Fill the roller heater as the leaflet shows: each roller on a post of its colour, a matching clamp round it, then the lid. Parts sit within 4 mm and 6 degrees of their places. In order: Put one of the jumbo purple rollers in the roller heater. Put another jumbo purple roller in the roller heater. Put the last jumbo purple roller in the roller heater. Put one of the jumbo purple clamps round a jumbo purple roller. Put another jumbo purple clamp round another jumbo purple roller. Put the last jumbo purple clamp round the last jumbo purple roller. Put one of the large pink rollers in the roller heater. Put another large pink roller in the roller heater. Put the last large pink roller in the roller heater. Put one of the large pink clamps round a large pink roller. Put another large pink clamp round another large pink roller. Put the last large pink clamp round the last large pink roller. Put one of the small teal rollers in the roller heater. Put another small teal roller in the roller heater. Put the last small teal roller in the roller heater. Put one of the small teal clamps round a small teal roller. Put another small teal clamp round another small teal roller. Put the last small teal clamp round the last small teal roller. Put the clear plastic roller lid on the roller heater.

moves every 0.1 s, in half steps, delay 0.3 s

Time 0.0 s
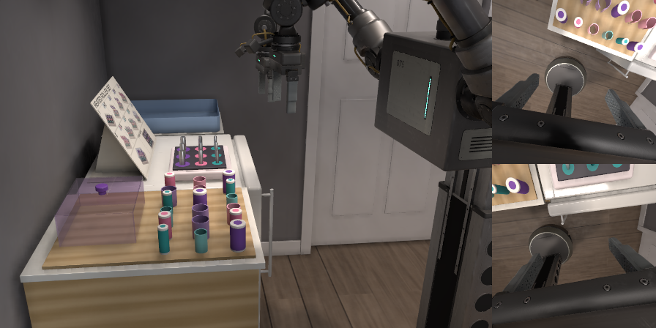C521 R516588624500600500480500598110e558493664 L522569526500600500479500598110e572480483

hold
R500496500 L500496500
R500486500e500486500 L500486500e500486500
R500470500e500470500 L500470500e500470500
R502456499e500456500 L502456499e500456500
R502444499e504450498 L502446499e504450500
R502444499e504450498 L502444499e504450500
R500446500e504452498 L500446500e503452501
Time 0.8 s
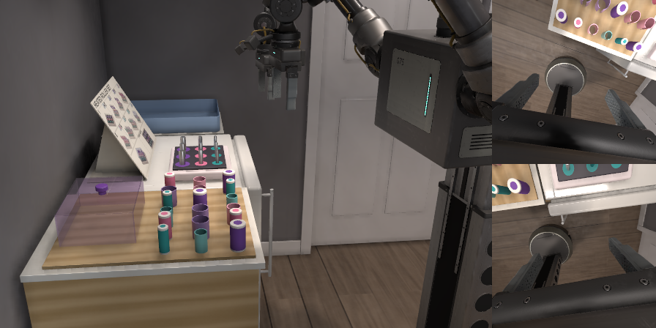C521 R516584624500600500480500598110e558488664 L522565526500600500479500598110e572475483

R500452500e500454500 L500452500e500454500
R500456500e500454500 L500456500e500456500
R500458500e498456501 L500458500e500456500
R500458500e497456499 L500458500e498456501
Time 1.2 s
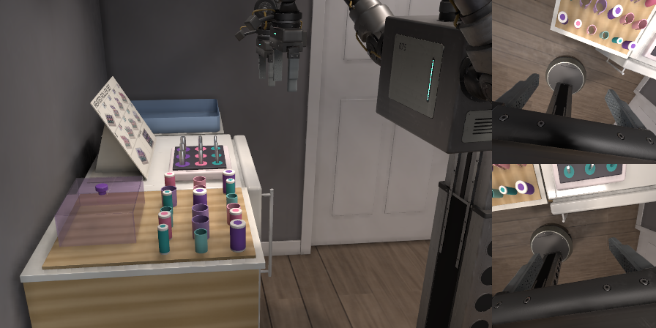C521 R516573624500600500480500598110e559478664 L522554526500600500479500598110e573465483

R500454500e500454500 L500454500e500454500
R502456499e500456500 L500456500e499456498
R502456499e500456500 L500456500e500456500
R500460500e496458500 L502460499e497458499
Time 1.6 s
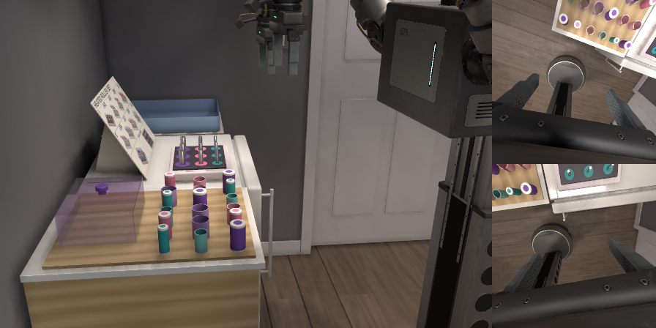C521 R516564624500600500480500598110e559469664 L522546526500600500479500598110e573456483

R499470498e492462501 L502470499e495460498
R499484498 L500484500
hold
L499500498
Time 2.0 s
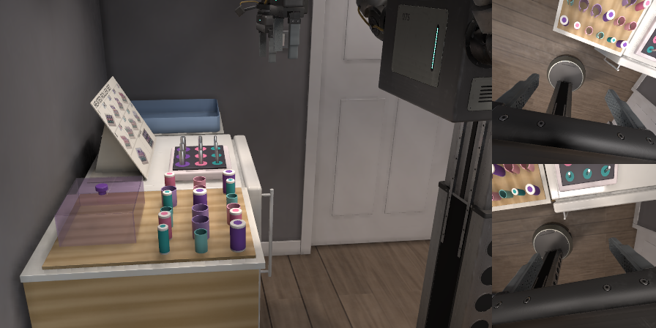C521 R516556624500600500480500598110e558461664 L522537526500600500479500598110e572448483

hold
hold
hold
B501500504
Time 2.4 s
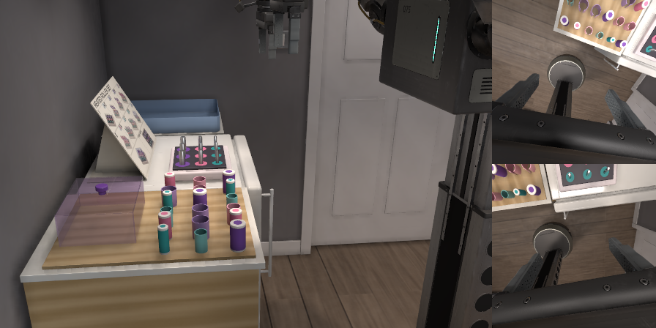C521 R516555624500600500480500598110e558460664 L522537526500600500479500598110e572447483

B502500513
B503500526
B504500537
B506500547
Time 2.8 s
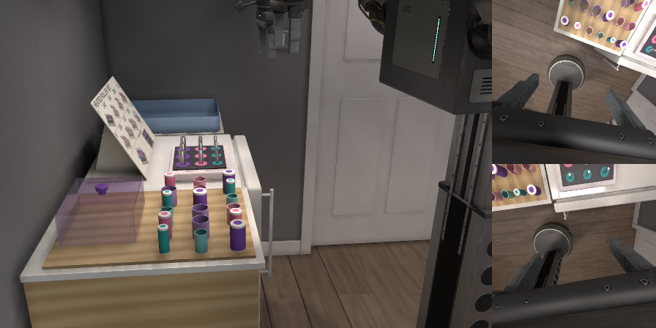C521 R515555623500600500479500598110e556460663 L522536525500600500479500598110e572447482

R499498494 B508500556
L500500496 B509500564
R498500496 L500500496 B509501570
B509501574
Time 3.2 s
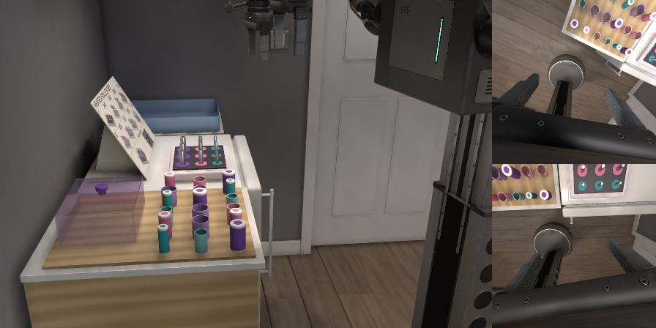C521 R505555608500600500467500595110e539460650 L523536512500600500467500594110e579447474

B510501577
R503498497 B511501579
B511501579
B510501577
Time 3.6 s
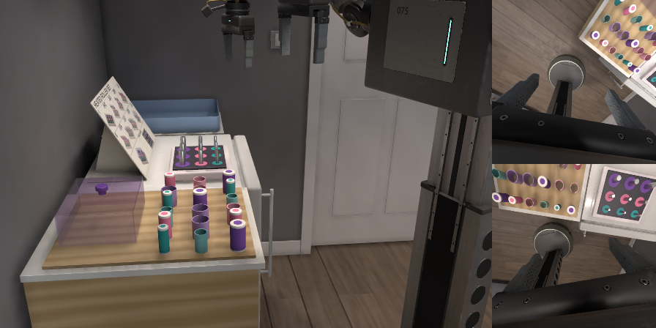C521 R490555573500600500446500584110e515460626 L531536484500600500445500584110e593447462

L502500499 B510501573
B509501568
R502498504 B508501561
B507501552
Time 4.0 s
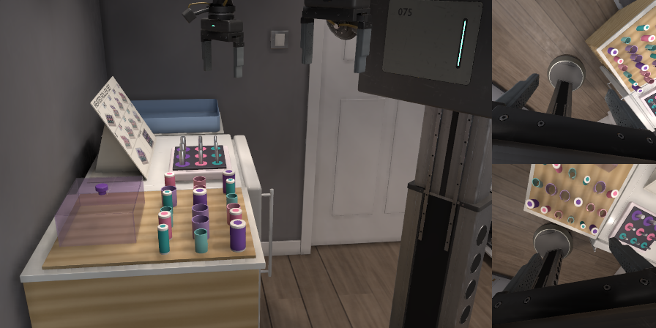C521 R484555537500600500428500569110e496460594 L544536460500600500428500569110e610447454

L500498504 B506500543
R500500504 B504500534
B503500523
B501500511
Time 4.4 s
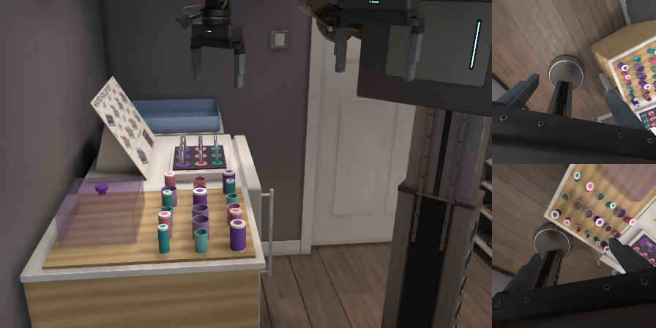C521 R484555515500600500418500558110e487460571 L556536447500600500418500558110e622447450

R500500504
hold
hold
L498500501
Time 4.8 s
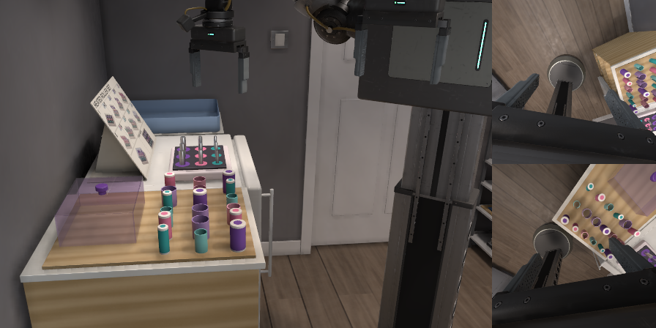C521 R485555506500600500415500553110e485460564 L560536443500600500415500553110e626447450

hold
hold
hold
R501498502
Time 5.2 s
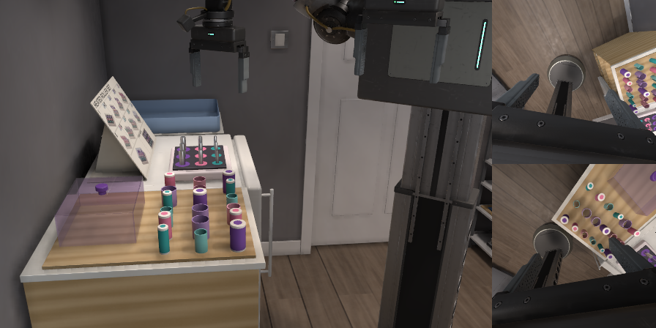C521 R485555507500600500415500553110e485460565 L560536443500600500415500553110e625447450

hold
hold
hold
R500500500
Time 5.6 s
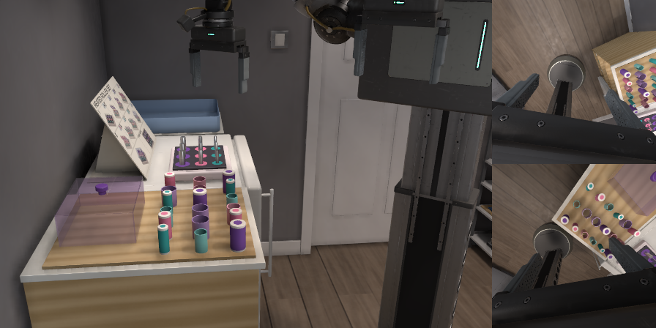C521 R485555507500600500415500553110e486460565 L560536443500600500415500553110e625447450

R495500504
R488502512499502503500
R478504520498506505500e504498520
R470506531498508505500e506496528
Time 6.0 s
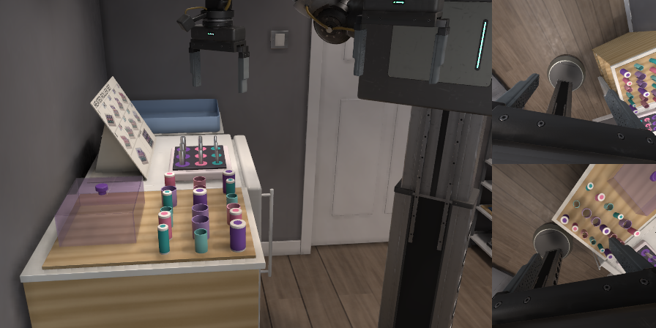C521 R485555507500600500415500553110e485460565 L560536443500600500415500553110e625447450

R463506540498508505500e507498536
R458508549499508507500e506502543
R455512557497510508500e506504550
R452516565497512508500e507506556
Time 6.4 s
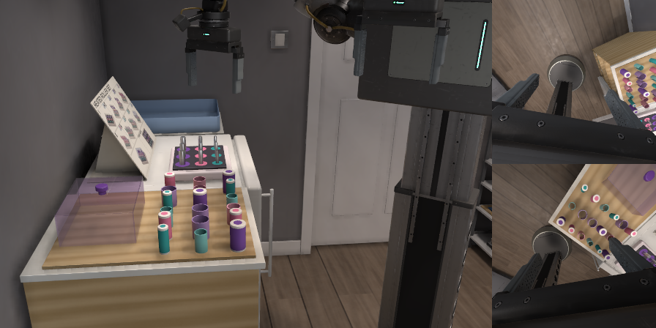C521 R480556511497600499417498556110e486460571 L560536443500600500415500553110e625447450

R453522573497512508500e509510560
R455528583499512507500e510514563
R460532589499514507500e510518568
R466538591499514507500e511524570
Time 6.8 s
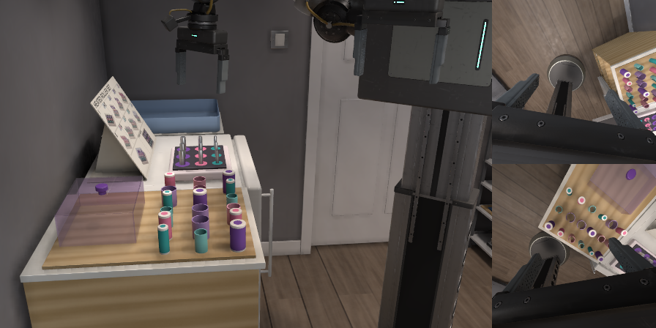C521 R470559525492600497422495563110e488461582 L560536443500600500415500553110e625447450

R474546594500512504500e511530570
R483554595499512503500e510534568
R492560591501510502500e507538567
R503566586500508500500e508544562
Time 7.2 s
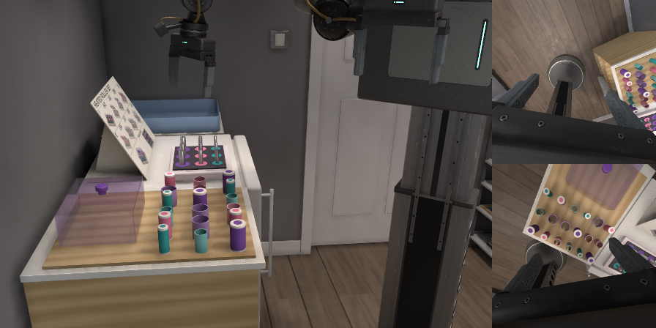C521 R463567543488599497428494569110e490466596 L560536443500600500415500553110e625447450

R514570581501506497500e509548560
R524572575501506497500e507550556
R531574565503504497500e502556549
R536574558502502495500e501556543
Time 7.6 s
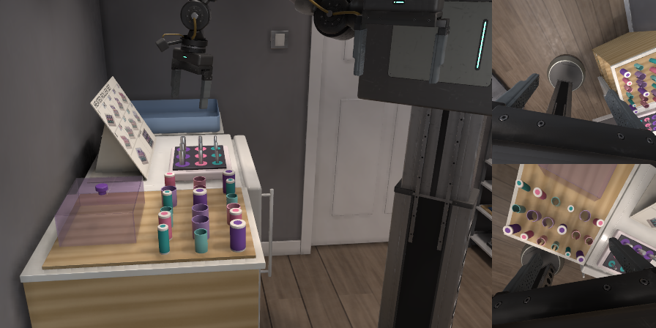C521 R463580561488599497433494574110e492475609 L560536443500600500415500553110e625447450

R540574550501500493500e503552538
R543570542501498493500e501554532
R546566535502498495500e500552526
R547560527502496495500e499548522
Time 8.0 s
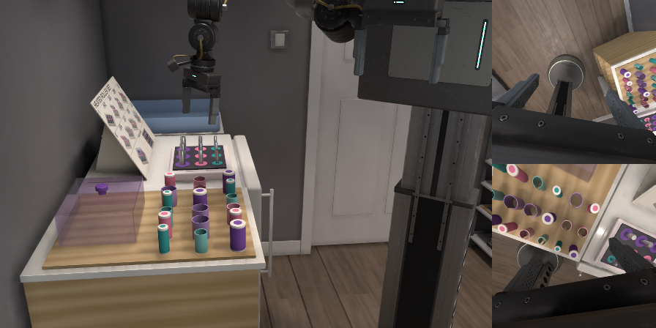C521 R469593571491600498434496575110e493486618 L560536443500600500415500553110e625447450

R545554524504496494500e496544517
R541546519502496495500e497540514
R537540514502496495500e498534510
R531534511502494495500e496528506
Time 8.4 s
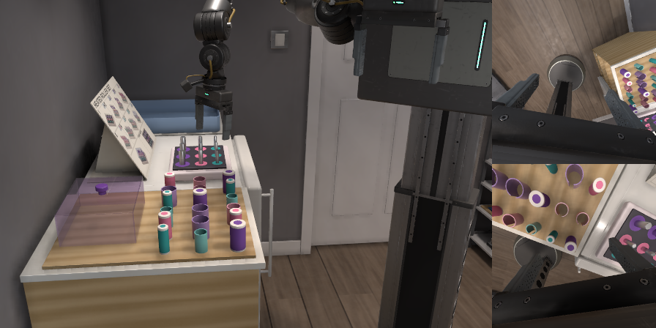C521 R478606578495600498432498573110e492495623 L560536443500600500415500553110e625447450

R526526508e498524505
R519518505501496497500e501518506
R514512503
R507506501
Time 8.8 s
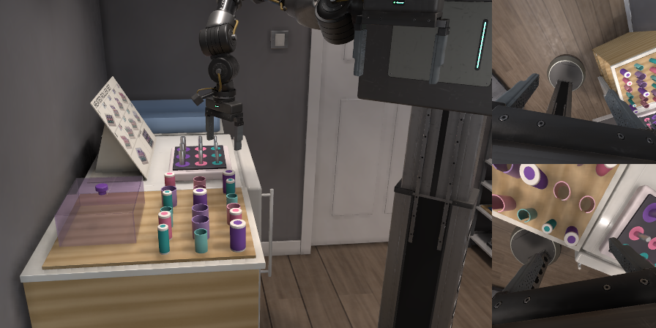C521 R485614581499600500429499571110e492501625 L560536443500600500415500553110e625447450

R503500501
hold
hold
R500528500500500500460
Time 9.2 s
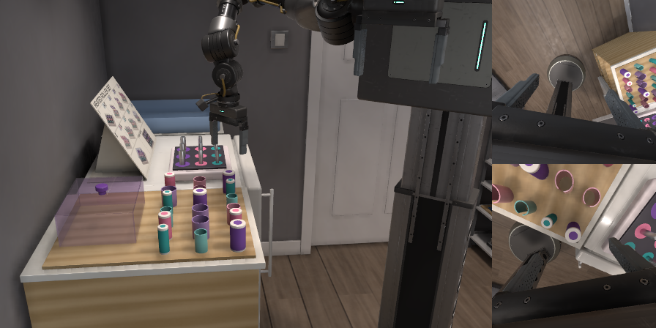C521 R487616581500600500429500570110e492503625 L560536443500600500415500553110e625447450

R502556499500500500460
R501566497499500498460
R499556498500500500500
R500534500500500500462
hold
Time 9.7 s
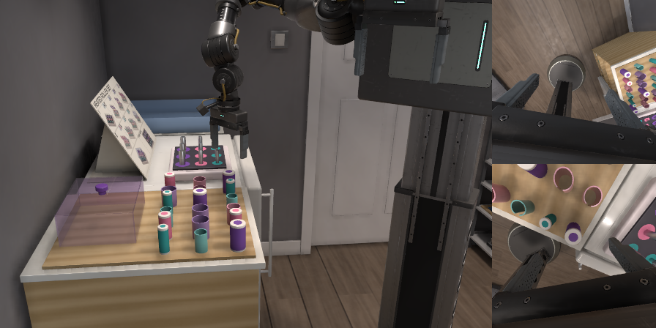C521 R487623581500600500429500570102e488508622 L560536443500600500415500553110e625447450

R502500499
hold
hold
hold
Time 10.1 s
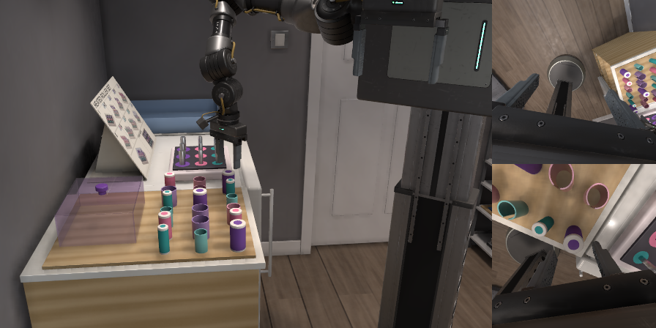C521 R487629581500600500429500570057e486510620 L560536443500600500415500553110e625447450

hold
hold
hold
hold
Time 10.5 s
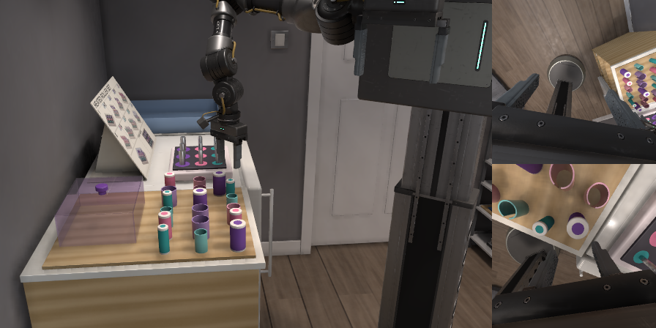C521 R487629581500600500429500570057e486510620 L560536443500600500415500553110e625447450

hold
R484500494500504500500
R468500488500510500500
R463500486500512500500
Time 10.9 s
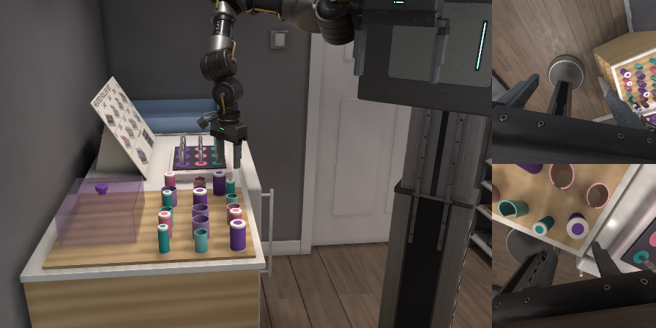C521 R487629581500600500429500570057e486510620 L560536443500600500415500553110e625447450

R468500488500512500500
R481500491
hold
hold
